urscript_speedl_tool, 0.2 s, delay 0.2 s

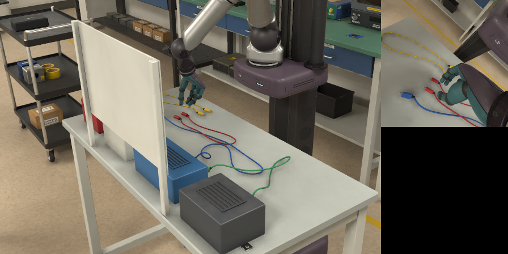R -53 755 1729, -33 94 -12, 69 32 65, 23, tips 15 28 124, 23 66 125, 7 66 125, -10 40 66, -21 39 59. Base. Camera 825, -2 45 89, 100 5 0

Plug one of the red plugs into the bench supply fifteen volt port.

speedl(in_tool([0.019, -0.034, 0.100, -0.71, -0.30, 0.05]), a=5)
rq_move(195)
set_thumb([0.000, 0.000, 0.000])
set_index([0.000, 0.000, 0.000])
set_middle([0.000, 0.000, 0.000])
set_ring([0.000, 0.000, 0.000])
set_little([0.000, 0.000, 0.000])
set_base([0.000, 0.000, 0.00])
